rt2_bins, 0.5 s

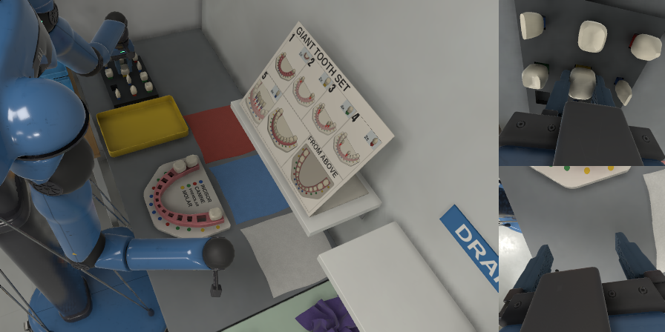R 340 -263 139, 2 36 -93, 100 -5 0, 94. L 307 665 44, -1 0 -100, 100 5 -1, 35. Base. Camera 163 -695 1252, 30 50 -81, 92 -38 10

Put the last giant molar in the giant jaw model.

0 128 128 128 128 128 128 0 128 128 159 128 128 128 188 128 128 128
